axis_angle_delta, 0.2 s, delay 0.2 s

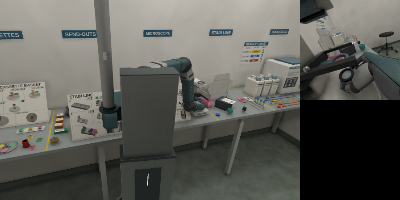R 503 -520 55, 85 -17 -50, -20 -98 -1, 28, tips 15 17 124, 15 74 125, 6 45 63. Base. Camera -853 121 796, 89 -15 -43, -15 -99 3

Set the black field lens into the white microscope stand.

position: 0.0 0.0 -0.1; rotation: 0.58 -0.01 0.81 0.1; gripper: 4.1; thumb: 0.0 -0.9 0.0; index: 0.0 1.1 0.0; middle: 0.0 -0.1 0.5
base: 0.0 0.0 0.0
